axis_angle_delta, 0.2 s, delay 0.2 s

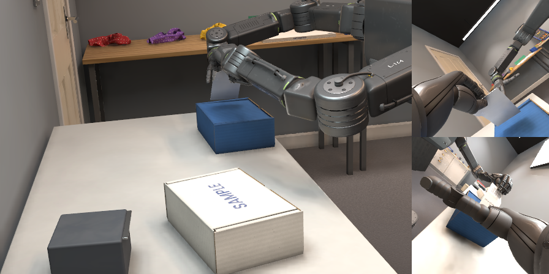R 445 -367 877, 7 34 -94, 19 92 35, 81, tips 103 1 27, 22 121 81, 4 129 86, -15 122 82, -32 104 71. L 470 -192 982, 1 -74 -67, -1 67 -74, 0, tips 13 -34 104, 17 -43 105, 4 -45 104, -11 -42 101, -23 -41 92. Base. Camera 804 1287 1270, -17 -94 -29, -98 20 -7

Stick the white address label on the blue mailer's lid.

right position: 0.0 0.0 0.0; thumb: -0.1 0.0 0.0; index: 0.0 0.1 -0.2; little: 0.0 0.0 -0.1
left position: -0.4 0.8 -3.1; rotation: 0.92 0.00 0.38 0.8; thumb: 0.0 -0.5 -0.2; index: 0.0 0.6 -0.3; middle: 0.0 0.2 -0.2; ring: 0.0 0.0 0.0; little: 0.0 0.0 0.0
base: 0.0 0.0 0.0
